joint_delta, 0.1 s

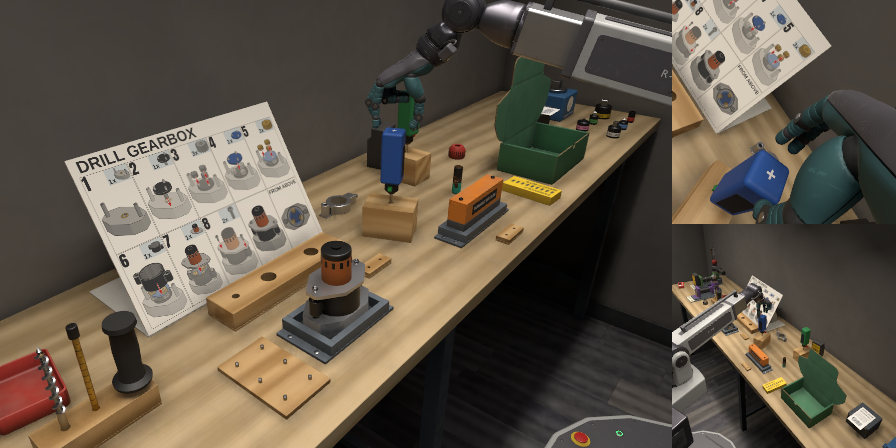R joints 6 102 69 6 -65 -9, 694 -35 244, 0 0 -100, 100 4 0, 56, tips 15 12 122, 24 83 123, 6 83 123, -8 32 78, -18 32 70. Torso joints 693. Base. Camera 469 971 575, 29 -83 -48, -95 -32 -1

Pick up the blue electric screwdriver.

R500492499500508499499t500500500i500500500m500500500r500500500l500500501 B500500500
